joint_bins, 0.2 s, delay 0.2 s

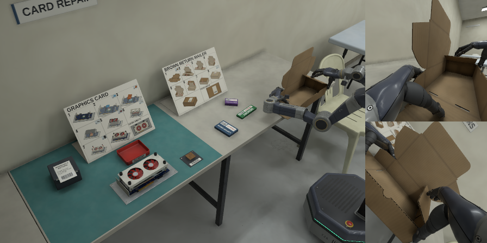R joints 37 -1 -55 119 -13 -57 1, 489 -106 889, 45 -7 -89, 87 25 42, 96, tips 14 -14 122, 22 108 124, 4 107 125, -13 107 122, -28 104 102. L joints 24 39 -12 42 86 -85 -55, 569 138 832, -17 -78 -60, -75 50 -44, 96, tips 28 12 122, 18 -96 126, 4 -106 126, -13 -107 122, -28 -104 102. Torso joints 548. Base. Camera -288 1687 1988, 60 -50 -63, -64 -77 0

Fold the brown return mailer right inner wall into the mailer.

107 154 126 114 127 95 135 255 128 128 128 128 128 128 128 128 128 128 128 128 128 128 128 128 128 128 128 128 128 128 255 128 128 128 129 128 128 128 128 128 128 128 128 128 128 128 128 128 128 128
